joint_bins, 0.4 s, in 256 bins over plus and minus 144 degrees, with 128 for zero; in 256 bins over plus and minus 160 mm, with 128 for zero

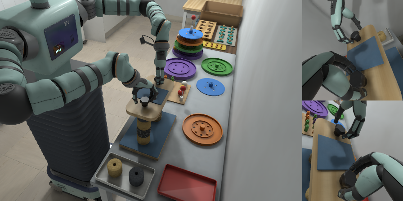R joints 79 62 -70 114 90 -65 50, 478 -104 268, 0 -1 -100, 74 67 -1, 45, tips 12 10 104, 17 68 105, 3 68 105. L joints 79 51 -66 100 106 -65 18, 488 47 269, 0 1 -100, -42 91 1, 44, tips 12 -11 104, 18 -68 105, 3 -68 105. Torso joints 316. Base. Camera 672 -655 787, -21 71 -67, 95 32 4

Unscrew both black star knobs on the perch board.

140 119 117 129 130 96 196 134 128 130 128 128 125 128 128 126 128 129 116 133 105 161 97 83 134 128 126 128 128 131 128 128 130 128 128 128 128 128
